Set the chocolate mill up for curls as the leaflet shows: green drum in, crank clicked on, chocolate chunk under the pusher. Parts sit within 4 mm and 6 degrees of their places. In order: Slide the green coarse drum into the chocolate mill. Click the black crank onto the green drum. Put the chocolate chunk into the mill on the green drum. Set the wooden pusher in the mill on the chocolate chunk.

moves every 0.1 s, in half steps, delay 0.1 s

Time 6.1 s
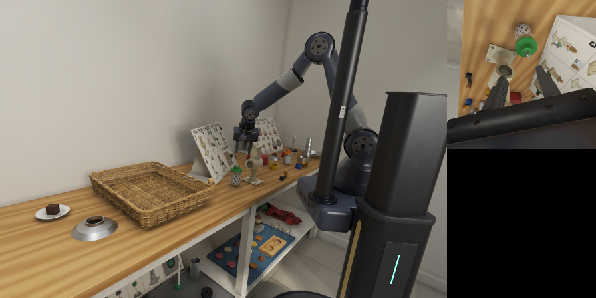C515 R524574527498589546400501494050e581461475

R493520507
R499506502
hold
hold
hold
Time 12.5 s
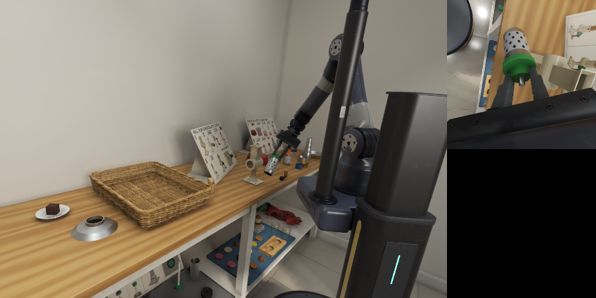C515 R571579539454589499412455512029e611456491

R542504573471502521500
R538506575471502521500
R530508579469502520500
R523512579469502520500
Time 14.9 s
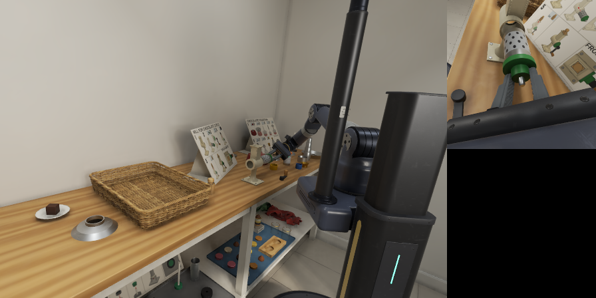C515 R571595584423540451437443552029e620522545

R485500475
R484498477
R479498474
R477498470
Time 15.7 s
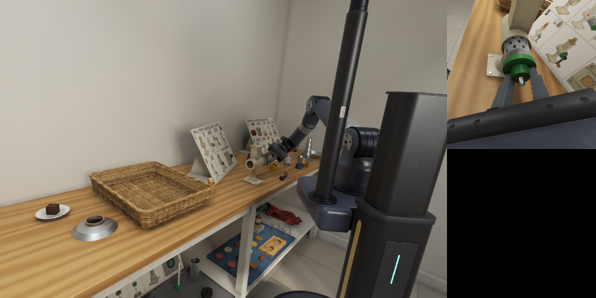C515 R561595572423540451437443552029e614512542

R474498467
R483498476
R492498487501500498500
hold
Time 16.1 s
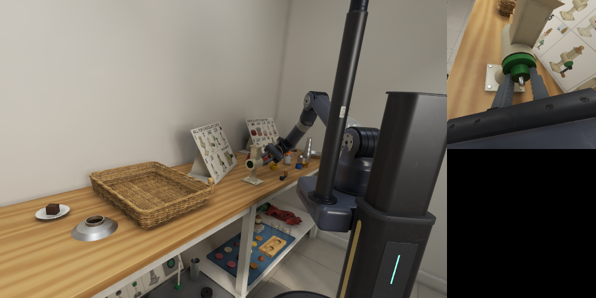C515 R555595565423540451437443552029e610508540

hold
R498500492499500502514
hold
hold
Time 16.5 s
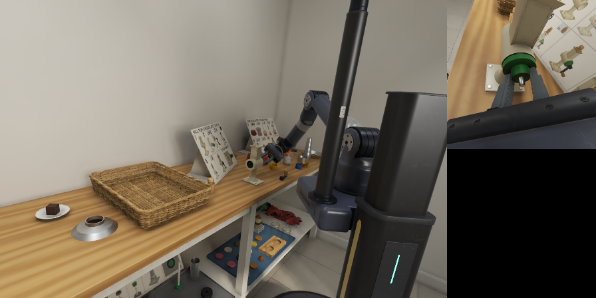C515 R555595565423541451437443552029e610507539

hold
hold
hold
R513492506501500498500
R527486514502500497500
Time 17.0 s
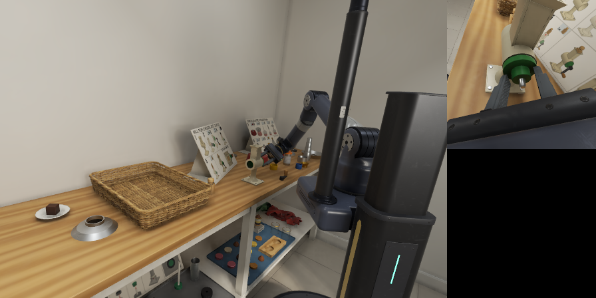C515 R555595565423540451437443552043e610507539

R532486517511502488500
R529492515518502478500
R526496511521504473500
R528500509524504473500
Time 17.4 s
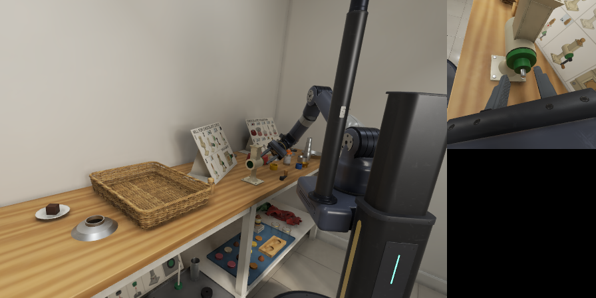C515 R561593568427553456431446548043e612502537

R528500505525504471500
R529502500523504470500
R528504495523504470500
R527506492524504473500
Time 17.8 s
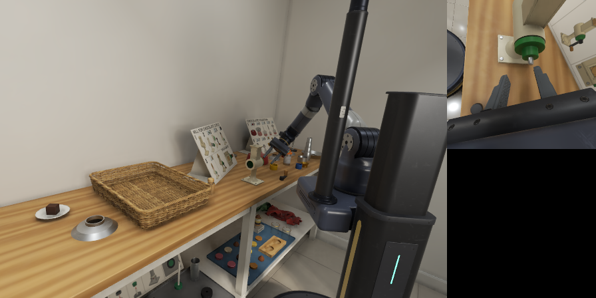C515 R567594570440574470422454542043e612490531

R527506489524506473500
R527506489525506471500
R525506488525504471500
R526506487524504473500
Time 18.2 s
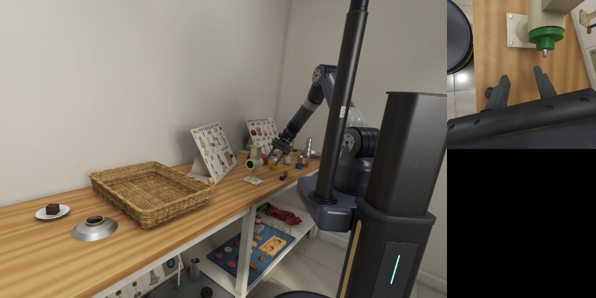C515 R573596568457589488415464537043e610480523

R525506488524506473500
R525506488525506471500
R526506487525506471500
R528504488524504473500
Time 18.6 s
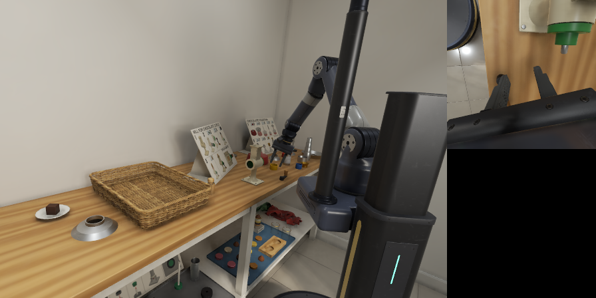C515 R578597566476597507410475535043e607473515

R527504489524504473500
R527504489525506474500
R524506490524506475500
R522506493521504476500
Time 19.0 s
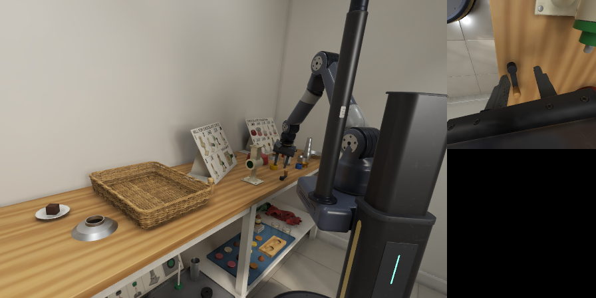C515 R583599564496597525407487535043e603469510

R521510498521504476500
R518512503523506477500
R514512507521504480500
R509512508516504484500
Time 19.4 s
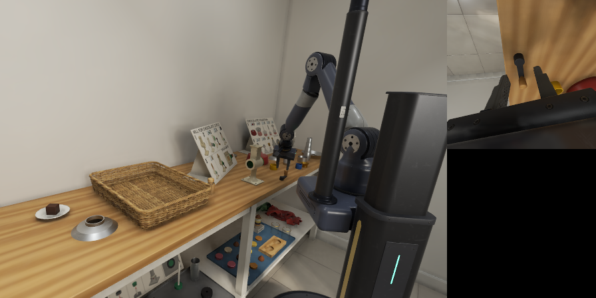C515 R587601563513591540407497537043e597471509

R507510507511502491500
R505504503506500495500
hold
R501498498
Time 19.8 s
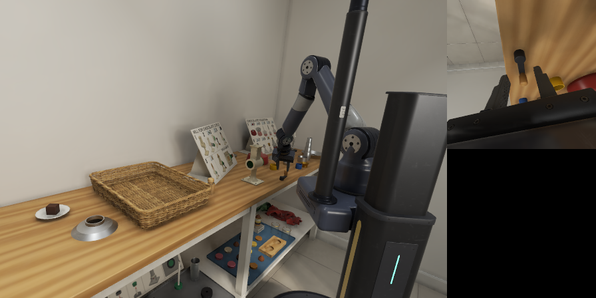C515 R588603565519587546407500538043e593474510

hold
R502504501
R504516505
R505532511502500501500
R506550516
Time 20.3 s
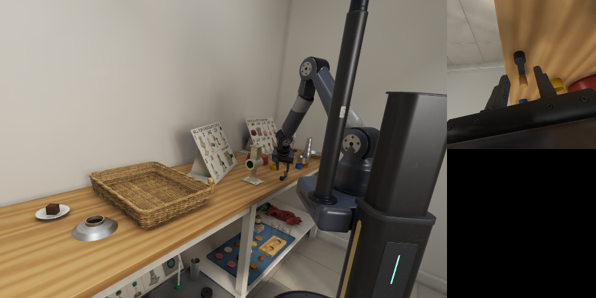C515 R588606566519587546407500538043e592475512

R507556517
R507546515
R506528509
R505512503
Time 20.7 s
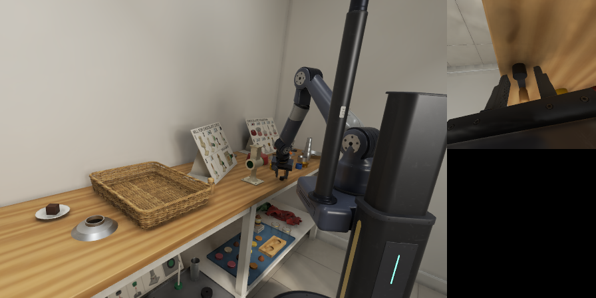C515 R589617569519586546407500538043e590484520

R503502499
hold
hold
R501498498500498500460
R501498498500498500460
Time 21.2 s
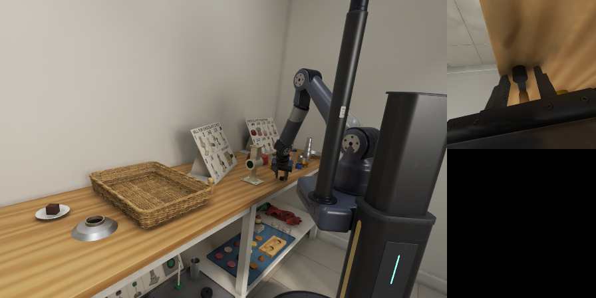C515 R589617570519586547407500538043e590486521

R501498498502500501461
hold
hold
hold
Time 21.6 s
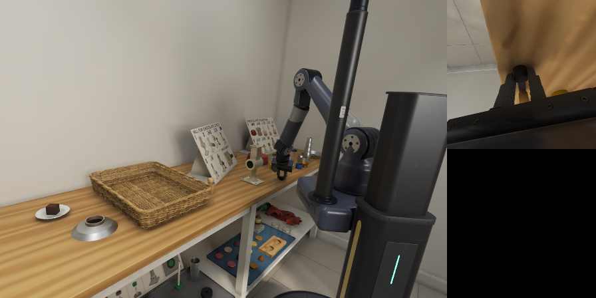C515 R589617570518586547407499537023e590486521

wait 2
R501484498499500502500
R501470498495500504500
R501470496487502508500
R499478494481502514500
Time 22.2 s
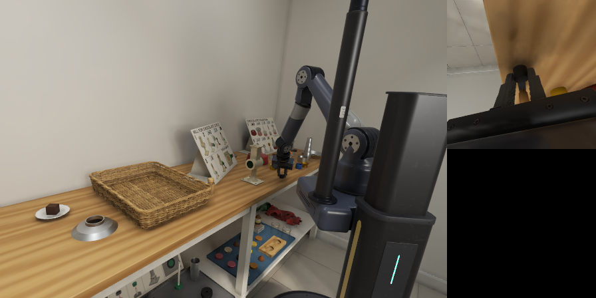C515 R589614569517588545407499538023e591483519

R495480497479500520500
R494482498479500520500
R492482497480502518500
R489484498478502518500
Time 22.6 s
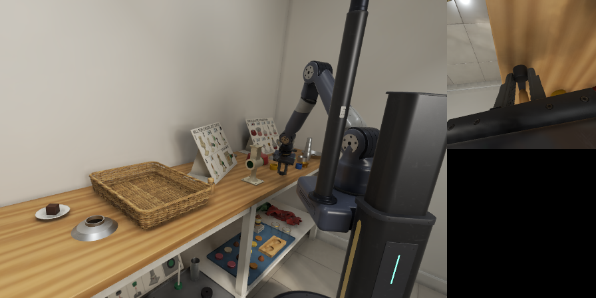C515 R588610569505595530408493539023e598478517

R486482500475502522500
R482484502474500523500
R479484505471500524500
R478486507471502524500
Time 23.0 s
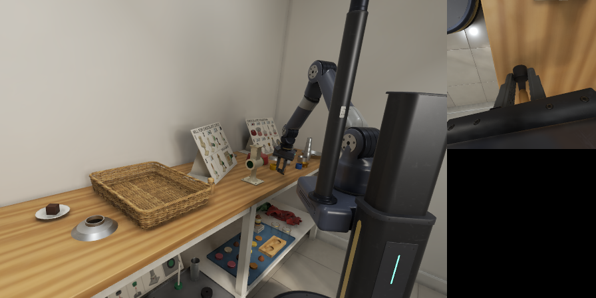C515 R585606569491599512410486542023e604477518

R477486509471502524500
R477486509471502524500
R477486509471502524500
R478486507470502523500
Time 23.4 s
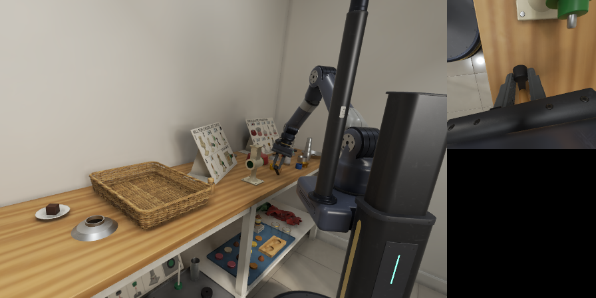C515 R579603572474596491414481547023e607481524

R480486508470502523500
R479484510470502523500
R479484510470502523500
R477484509470502523500
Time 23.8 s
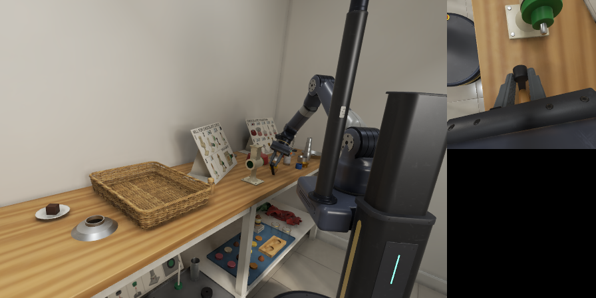C515 R575600574458586470418478553023e610490531

R478484507470502523500
R480484508471500521500
R480484508470500523500
R476484503470502523500
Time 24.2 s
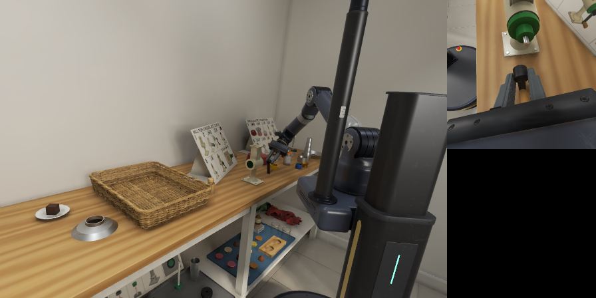C515 R570597576445569452422478558023e612502538

R476486496471502521500
R476490489477500516500
R480498484486500510500
R487500484
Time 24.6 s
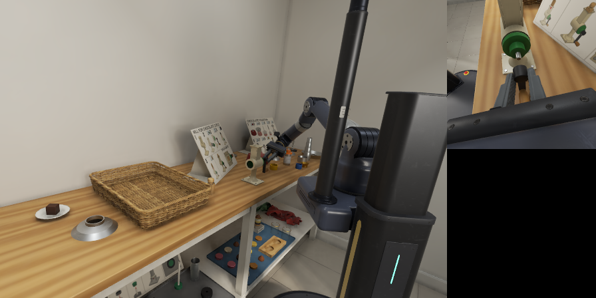C515 R564595575437550441425480563023e612515542

R495500489499500502500
hold
R501498498
hold
R499498494
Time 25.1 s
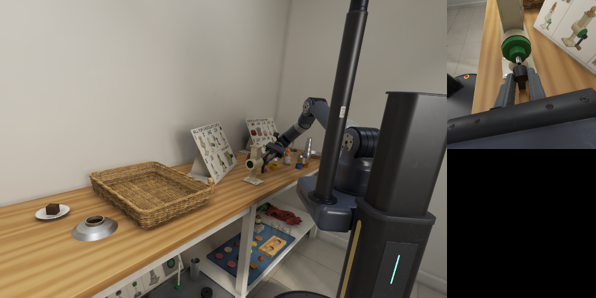C515 R563595573436549440425480563023e611515542

R494498491
R490496486
R489496485
R488498482
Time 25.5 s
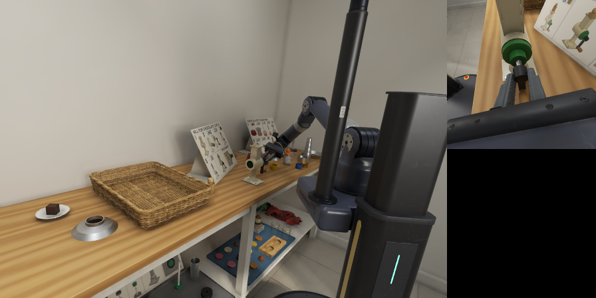C515 R561595571436549440425480563023e610514542

R486500481
R491498484
hold
R499498497500500500500
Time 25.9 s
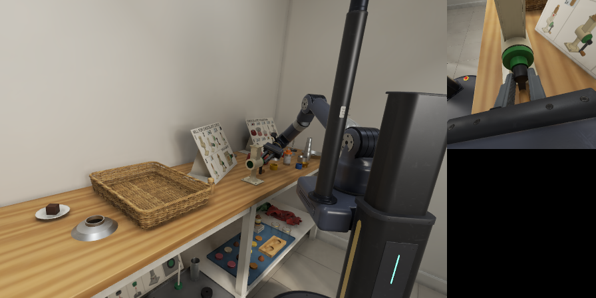C515 R559595569437549440425480563023e608512541

hold
hold
R497498493
R492498487
R488498482
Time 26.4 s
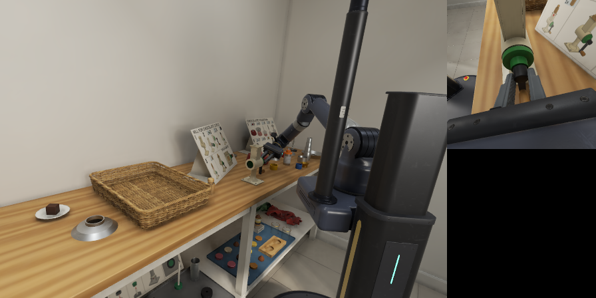C515 R559595569437549440425480563023e608511540

R486498478
R486498478
hold
R492498487
